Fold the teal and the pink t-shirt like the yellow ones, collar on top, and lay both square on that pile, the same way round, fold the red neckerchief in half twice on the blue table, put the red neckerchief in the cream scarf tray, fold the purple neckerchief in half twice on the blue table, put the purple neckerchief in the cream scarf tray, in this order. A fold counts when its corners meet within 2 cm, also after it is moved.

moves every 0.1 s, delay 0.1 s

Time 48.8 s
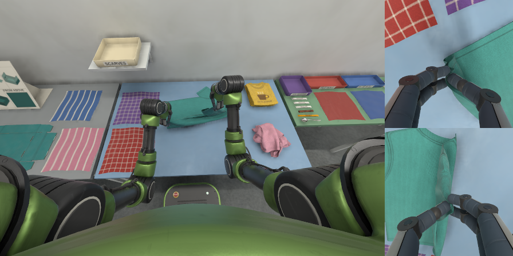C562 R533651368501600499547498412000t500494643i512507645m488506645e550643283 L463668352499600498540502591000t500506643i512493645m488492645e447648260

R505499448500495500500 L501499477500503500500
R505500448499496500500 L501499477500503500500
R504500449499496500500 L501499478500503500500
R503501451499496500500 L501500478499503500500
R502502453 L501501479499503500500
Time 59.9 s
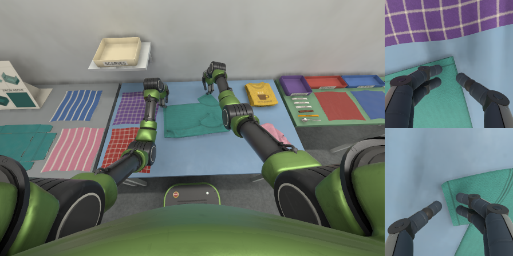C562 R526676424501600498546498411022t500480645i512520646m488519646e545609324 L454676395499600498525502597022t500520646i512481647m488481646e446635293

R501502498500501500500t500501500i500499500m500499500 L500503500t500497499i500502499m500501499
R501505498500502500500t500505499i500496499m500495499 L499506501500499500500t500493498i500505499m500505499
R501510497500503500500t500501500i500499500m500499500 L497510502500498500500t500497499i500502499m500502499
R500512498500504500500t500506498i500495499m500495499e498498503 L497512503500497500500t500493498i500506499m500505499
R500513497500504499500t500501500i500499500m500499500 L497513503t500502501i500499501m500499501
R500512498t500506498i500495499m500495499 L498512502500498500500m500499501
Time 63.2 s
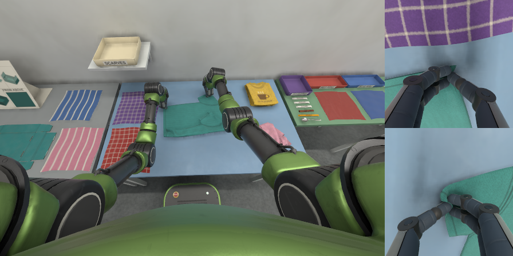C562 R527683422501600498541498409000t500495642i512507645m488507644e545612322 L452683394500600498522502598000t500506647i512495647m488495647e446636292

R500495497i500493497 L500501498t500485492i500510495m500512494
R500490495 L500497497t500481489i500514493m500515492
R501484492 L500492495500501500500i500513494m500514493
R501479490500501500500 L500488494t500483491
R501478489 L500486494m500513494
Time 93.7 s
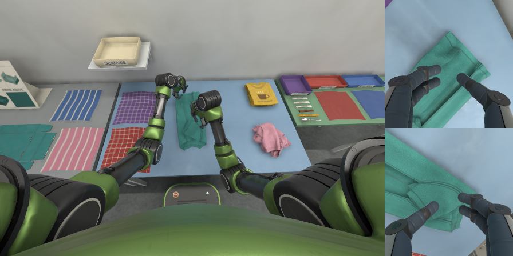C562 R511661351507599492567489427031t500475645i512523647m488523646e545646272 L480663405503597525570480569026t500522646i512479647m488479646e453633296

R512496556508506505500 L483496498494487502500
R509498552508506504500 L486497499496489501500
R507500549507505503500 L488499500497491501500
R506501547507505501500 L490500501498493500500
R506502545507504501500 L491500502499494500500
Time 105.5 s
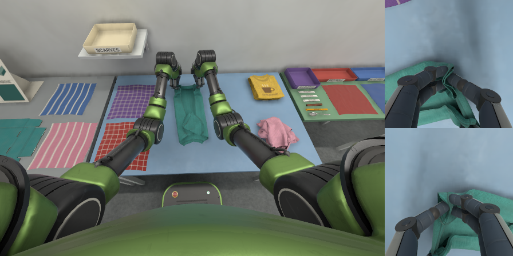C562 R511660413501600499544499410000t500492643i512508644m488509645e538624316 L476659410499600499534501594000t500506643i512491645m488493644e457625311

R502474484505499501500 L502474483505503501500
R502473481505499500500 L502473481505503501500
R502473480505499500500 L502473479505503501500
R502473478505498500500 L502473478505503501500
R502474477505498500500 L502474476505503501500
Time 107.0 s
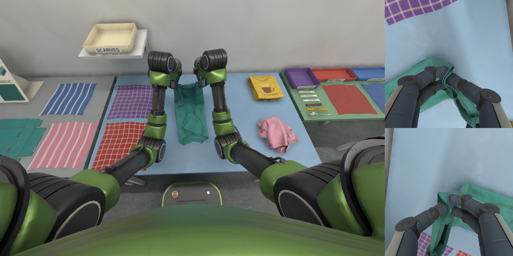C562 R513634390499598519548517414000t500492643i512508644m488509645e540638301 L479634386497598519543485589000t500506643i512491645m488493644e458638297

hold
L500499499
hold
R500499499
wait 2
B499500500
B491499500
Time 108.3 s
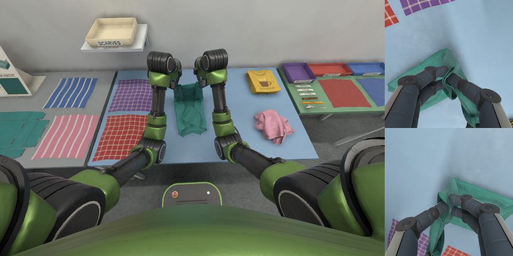C562 R512633385499598519548517414000t500492643i512508644m488509645e539637299 L478633381497598519544484589000t500506643i512491645m488493644e457638295

B459497500
B475498500
hold
L499502503500500500500
hold
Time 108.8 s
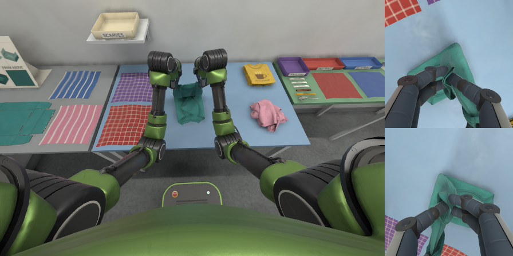C561 R513632393499598519549517414000t500492643i512508644m488509645e540636304 L479632389497598519543484589000t500506643i512491645m488493644e458637299

hold
hold
hold
hold
hold
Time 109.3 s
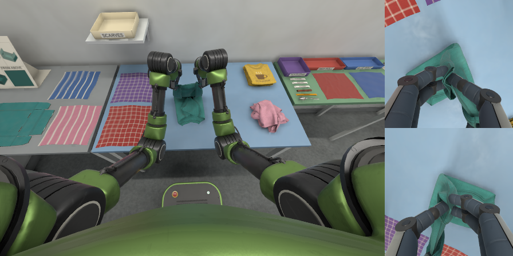C562 R513632391499598519549517414000t500492643i512508644m488509645e541636302 L479632387497598519543484589000t500506643i512491645m488493644e459637297

hold
hold
hold
hold
hold
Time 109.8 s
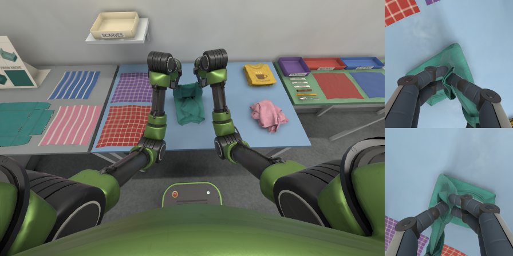C562 R516633388499598519549517414000t500492643i512508644m488509645e544638299 L482633384497598519543484589000t500506643i512491645m488493644e462638294

R501502495501500500500 L501502494501500500500
R501505490503499500500 L501505489503501501500
R502508484504499500500 L502508483504501501500
R502510480506499501500 L502510480506501501500
R503512478506499501500 L502512477506501502500
R503514476507498501500 L503514476507502502500
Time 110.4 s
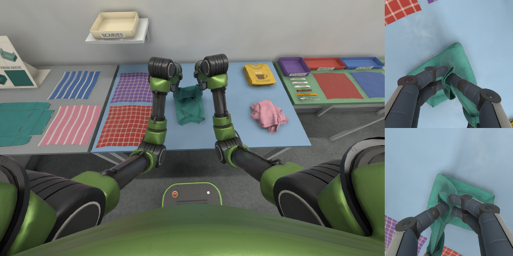C562 R516636385499597522549520415000t500492643i512507644m488509645e545641294 L482635380496597522544481588000t500506643i512491645m488493644e462641289

R503516475508498500500 L503516474507502502500
R503517474508498500500 L503518473508502502500
R503519474508498501500 L503519473508502502500
R504520474508499501500 L502520473508502502500
R503522475508499501500 L503522474508502502500
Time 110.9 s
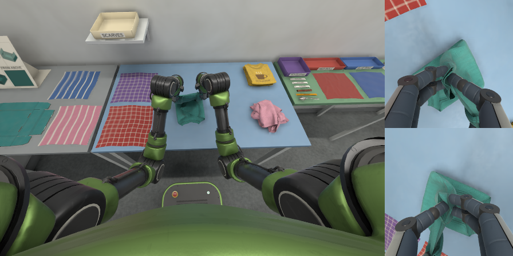C562 R517642376497595532551529419000t500492643i512507644m488509645e549649280 L483642371494595532546474585000t500506643i512491645m488493644e460649275

R503523476508499501500 L502523475508502502500
R503524477507499501500 L502524476507501502500
R502524478507499501500 L502524477507501502500
R502524479506500501500 L502524478506501501500
R502524480506500501500 L502524480506501501500
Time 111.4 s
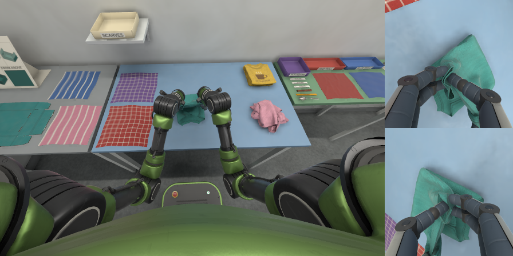C562 R516650370495591541552538423000t500492643i512507644m488509645e551653265 L481650365493591541549467581000t500506643i512491645m488493644e453653261

R502523482505501501500 L501523482505501501500
R502522484505501501500 L501523484504501501500
R502521486504501501500 L501521485504501501500
R501520488504500501500 L501520487504501501500
R501518489504500501500 L501517489504500501500
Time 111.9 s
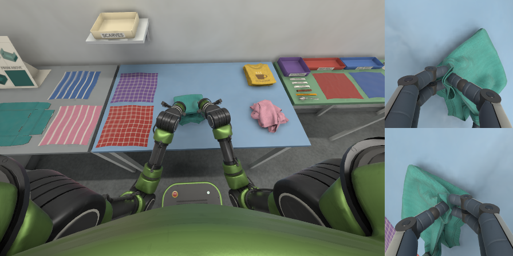C562 R516659364494588548550544426000t500492643i512507644m488509645e556655251 L482659359492588547551463578000t500506643i512491645m488493644e448655247

R501515491 L500515491503500501500
R501510493 L500510493
R501506496501500500500 L500506496
hold
hold
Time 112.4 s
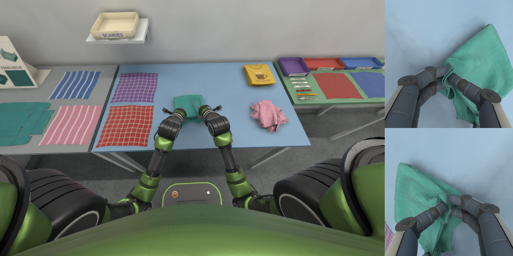C562 R517664361493586551550547427000t500492643i512507644m488509645e558655245 L482664356491586551551460576000t500506643i512491645m488493644e445655241

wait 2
R500499499
hold
Rt500512495i500492497m500490496 L500499499t500489495i500510496m500508497
R500499498498500500500t500505498i500498499m500496498 L500499498499500500500t500497498i500505498m500502499
R501499496497500499500t500496502i500505502m500504501 L500499496497500500500t500506502i500497501m500494502
R502499495496500499500t500492502i500507502m500506501 L500499495496501499500t500509503i500494501m500492502
R502499495496500499500t500490502i500510502m500508501 L499499494496501499500t500512503i500491501m500489502
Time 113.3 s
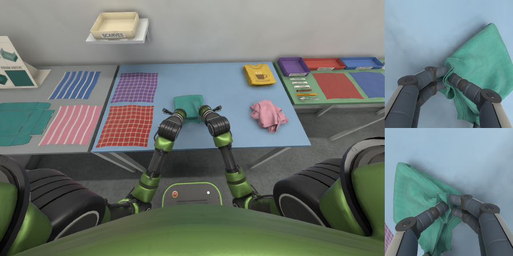C562 R517664361494587550550546427001t500491643i512508645m488509645e558655245 L482664356491586550551461577000t500508643i512491645m488493645e445655241

R502499495496500499500t500492502i500507501 L499499494496501499500m500493501
R501499495495499499500t500495501i500505501m500505501 L499499494495500500500i500495500m500495500
R501499495495499499500i500502500m500503500 L500499494495500500500t500502500m500498500
R501499494495499499500t500497500i500503500m500503500 L500499495495500500500t500502499i500497500m500497500
R502499494495500499500 L500499495495501499500
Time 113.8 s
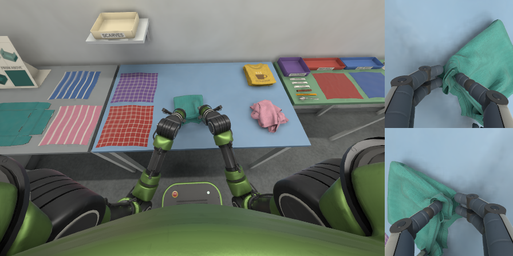C562 R517664359495589544551541424020t500481646i512518647m488518647e558655246 L482664353492589544552465578020t500520646i512482646m488482646e446655242

R502499494495500499500t500497500i500504500m500503500 L499499494495501499500t500503500i500497500m500496500
R502499495495500499500 L499499494495501499500
R501499495496499500500t500497500i500503500m500503500 L499499494495500500500t500503500i500497500m500497500
R501499495496499500500 L500499495496500500500t500502500
R501497496496500499500 L500497496496500500500
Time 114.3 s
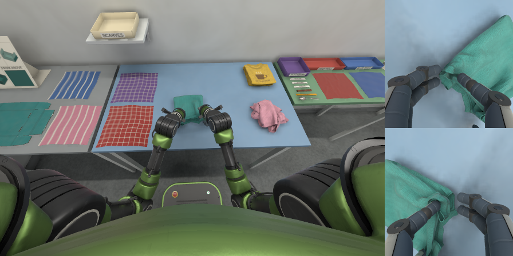C562 R518664357496592538552535422027t500477646i512522647m488521647e557655248 L482664351494592538552470580027t500523645i512479646m488478646e447655244

R502492497496500499500 L499492497496500500500
R502487499495500499500 L499487498495500500500
R502484500495500499500 L498483499495500499500
R502482501494500499500 L498481500495500499500
R503481501494500499500 L497481500494500499500
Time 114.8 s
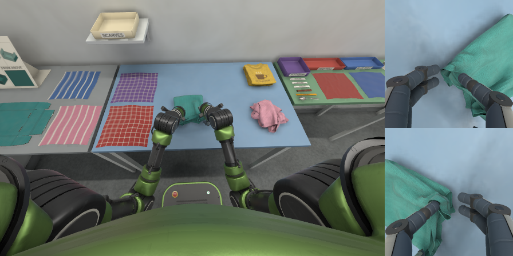C562 R519662356496594533553530420030t500476646i512523647m488523647e556655252 L482661350494594533552475582029t500524645i512477646m488477646e448655247

R503480502494500499500 L496481501494500499500
R504481503493500499500 L495482502493499499500
R504482507493501499500 L493482506493499499500
R505483512492501499500 L491483512492498499500
R505484520492502499500 L488484519492497498500
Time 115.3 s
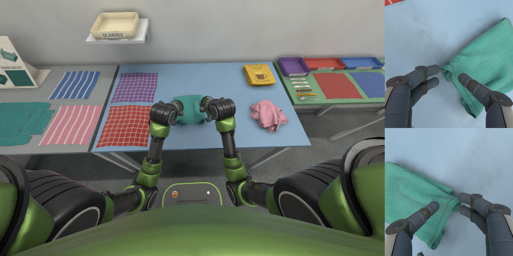C562 R520655357498597525553522418030t500476646i512523647m488523647e552654261 L480655351495597525551481584029t500524645i512477646m488477646e451654256

R506485527492502499500 L486485526492496498500
R505486534492502499500 L484486533492496498500
R506487538493502499500 L483488538493496498500
R506489541493502500500 L482489541493496498500
R506490542494502500500 L482491542494496499500
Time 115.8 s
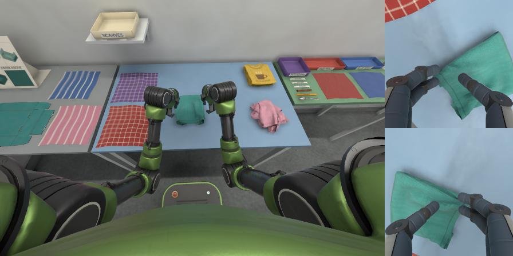C562 R522649367499599514551513415030t500476646i512523647m488523647e549650279 L475649361497599514547489588029t500524645i512477646m488477646e453650272

R505492541494502500500 L482492541494496499500
R505493539495502499500 L483493538495497499500
R504495531496501499500 L486495531496498499500
L491496519
R501498508
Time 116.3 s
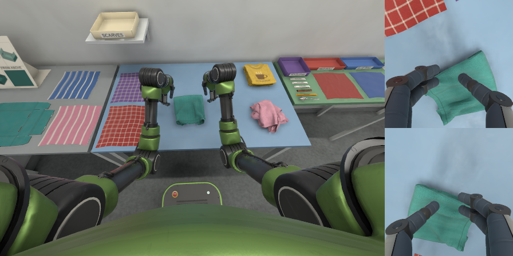C562 R527648380500600506549505413030t500476646i512523647m488523647e550643292 L471648373498600506542496590029t500524645i512477646m488477646e456644285

hold
hold
hold
hold
hold
hold
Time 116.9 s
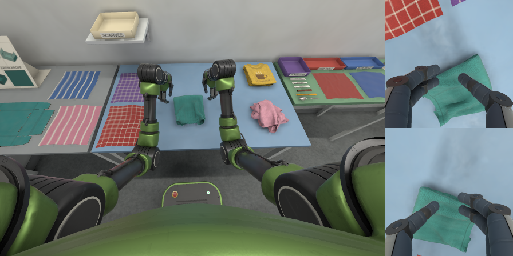C562 R527648382501600505549504413030t500476646i512523647m488523647e550642294 L470647376498600505542496591029t500524645i512477646m488477646e455643287

L501500499
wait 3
R495501505499500500500t500498500i500502500m500502500 L504502506499500500500t500502500i500498500m500498500
R489504511498500499500 L508504513498499500500
R483507517497500499500m500502500 L513507520497499501500t500502500
R480509520496500498500 L516509525496499501500
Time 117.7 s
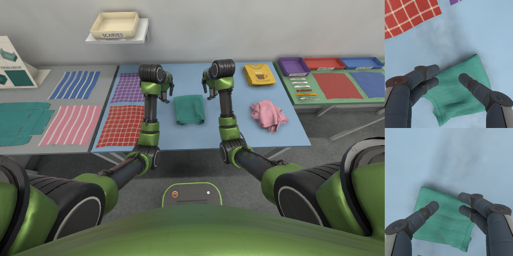C562 R523647386501600504549503413033t500474646i512524647m488524647e546640298 L468647380498600504542497591032t500525645i512476646m488476646e453641291

R478511523495500498500 L517511528495500501500
R477512524494500498500 L518512529494499501500
R476514524494500498500 L518514528494499501500
R478515522494501498500 L517515527494499502500
R481516519494501498500 L515516524494499502500
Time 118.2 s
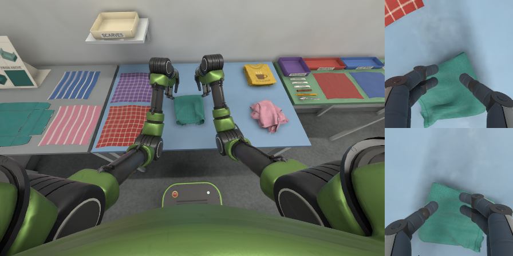C562 R518653392503600497549496413034t500474646i512525647m488525647e544635303 L477653387497600497541504591033t500526645i512475646m488475646e459636297

R484517515495500498500 L512517519495500501500
R490518510496500499500 L508518513495500501500
R494519506497500499500 L505519507
R497519502 L502519502
R499520500 L501519500
